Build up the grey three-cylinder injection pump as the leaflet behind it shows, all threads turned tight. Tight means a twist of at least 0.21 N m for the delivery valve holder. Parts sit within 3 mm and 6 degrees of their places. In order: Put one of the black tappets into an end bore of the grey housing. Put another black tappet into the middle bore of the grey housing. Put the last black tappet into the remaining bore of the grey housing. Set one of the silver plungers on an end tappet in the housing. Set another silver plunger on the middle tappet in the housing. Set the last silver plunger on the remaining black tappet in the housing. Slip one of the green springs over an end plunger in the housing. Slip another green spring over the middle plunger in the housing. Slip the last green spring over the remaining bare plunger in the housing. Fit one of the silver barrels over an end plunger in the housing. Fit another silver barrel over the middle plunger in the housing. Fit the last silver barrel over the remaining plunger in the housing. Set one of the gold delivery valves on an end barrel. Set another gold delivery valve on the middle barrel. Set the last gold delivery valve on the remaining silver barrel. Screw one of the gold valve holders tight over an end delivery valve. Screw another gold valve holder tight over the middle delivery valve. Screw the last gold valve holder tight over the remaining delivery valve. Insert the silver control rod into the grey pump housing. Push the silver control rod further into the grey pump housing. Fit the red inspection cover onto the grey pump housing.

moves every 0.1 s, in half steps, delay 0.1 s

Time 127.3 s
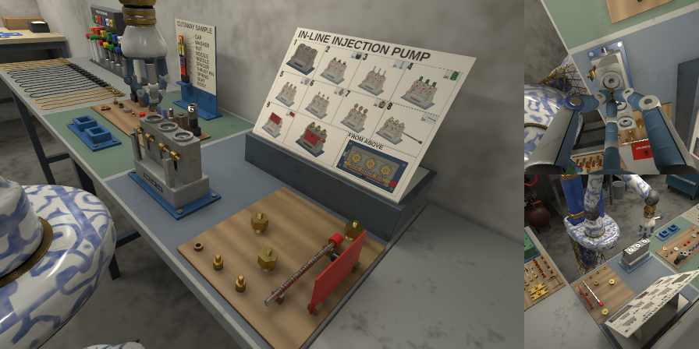C533 R443558410500600499600500495006t500491646i509506646m490506646e416460340

hold
R500500500
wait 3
R497514501
R497530503
R497534501
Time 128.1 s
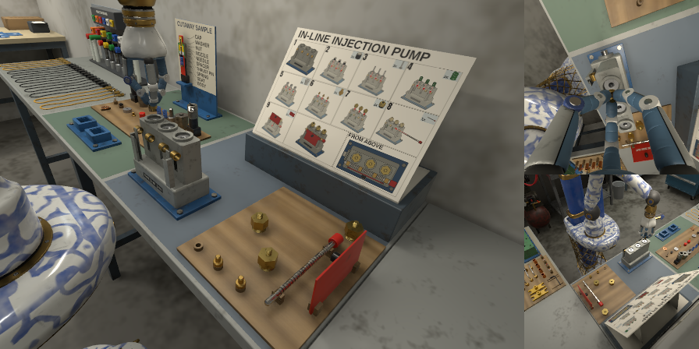C533 R442560411500600500600500495006t500491646i509506646m490506646e417461342

R500528500e495504515
R500516500
hold
hold
hold
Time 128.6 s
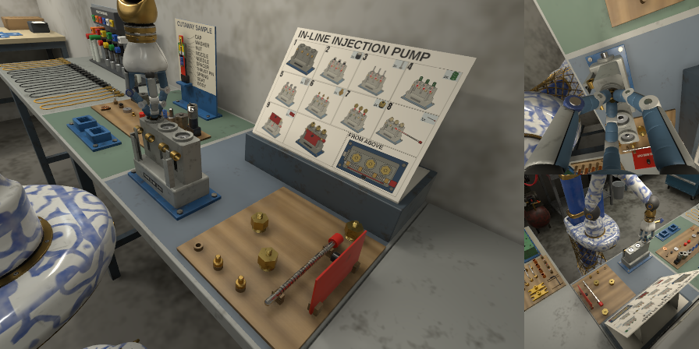C533 R442566411500600500600500495006t500491646i509506646m490506646e416462345

Rt500504498i494496496m505497497
Rt500501499i498499499m502499499
Rt500499500i501500500m499500500
Rt500499500i501501500m499501500
Rt500498500i502501500m498501500
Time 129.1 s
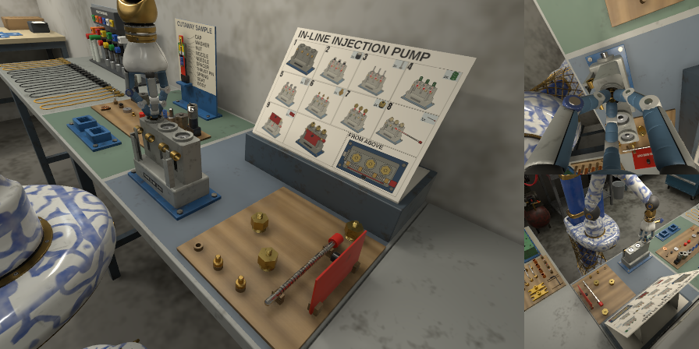C533 R442566411500600500600500495008t500490646i510506646m489507646e416462345

Rt500498500i502501500m498501500
Rt500497500i502501500m498501500
Rt500496500i502501500
hold
hold
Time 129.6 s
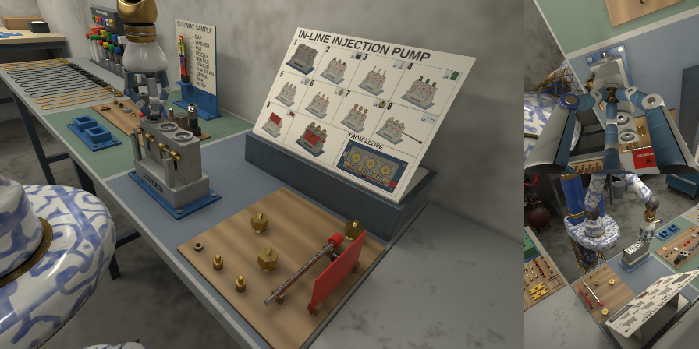C533 R442566411500600500600500495015t500485647i513508646m486508646e416462345

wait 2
R508470488
R518446470t500498500i502501500m498501500
R532458443
R545486422m499501501
R552502414
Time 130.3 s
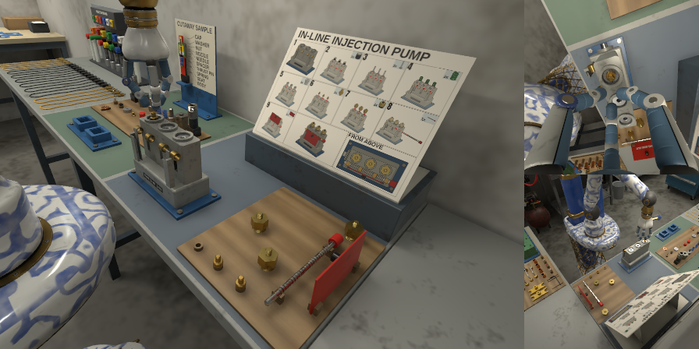C533 R446558404500600501600500495019t500483647i515509646m485509646e416459337

R553508412
R553516412
R552522414
R551530417
R549538417
